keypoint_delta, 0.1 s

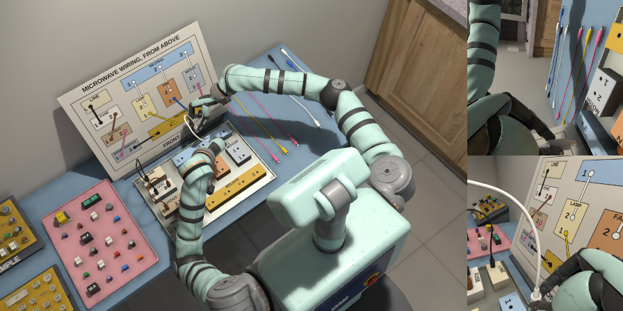R -187 1146 724, -22 76 -61, -94 0 33, 1, tips 13 30 104, 13 49 105, 5 38 52. L -140 1145 651, -33 78 53, -74 14 -66, 1, tips 14 -30 104, 14 -49 105, 5 -38 53. Base. Camera 1289, -6 88 47, 100 6 0

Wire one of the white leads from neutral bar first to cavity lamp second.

R501500500495500502503500499t502511496i502489496m500500501 L501500500502499504496501498t501490496i501509497m500500500 B497545499
